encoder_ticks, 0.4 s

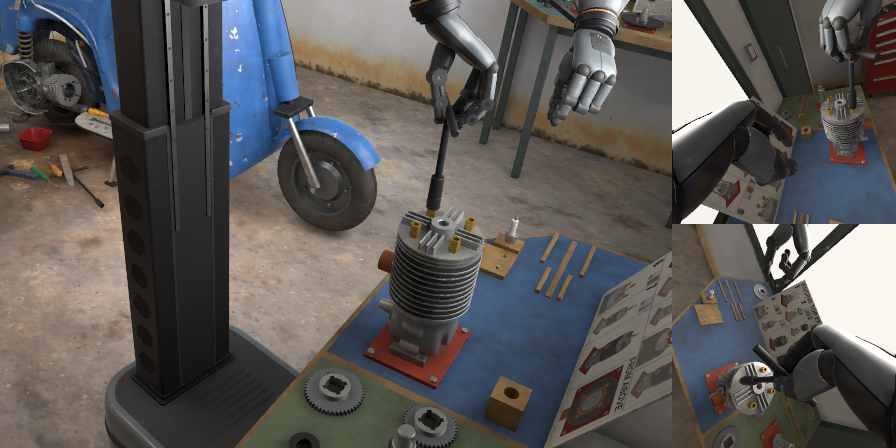R joints 109 47 -105 107 -102 48 -137, 484 15 382, 3 -25 -97, 74 66 -15, 0, tips 17 38 123, 24 52 124, 6 54 124, -13 57 120. L joints 51 84 -63 106 125 -39 -30, 552 238 344, -11 -28 -95, -68 72 -13, 8, tips 17 -30 123, 25 -63 125, 6 -44 75, -13 -40 66. Torso joints 857. Base. Camera 910 -750 755, -52 66 -55, 75 66 9
3284,2588,859,3263,892,2593,491,0,17,38,123,24,52,124,6,54,124,-13,57,120,2631,3008,1337,3251,3467,1609,1705,8,17,-30,123,25,-63,125,6,-44,75,-13,-40,66,857,0,0,2048

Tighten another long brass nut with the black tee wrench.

3279,2576,849,3238,921,2582,463,0,17,65,111,23,40,120,6,41,116,-13,54,118,2631,3010,1337,3252,3468,1608,1705,8,17,-30,124,25,-64,125,6,-44,75,-13,-40,66,856,0,0,2048
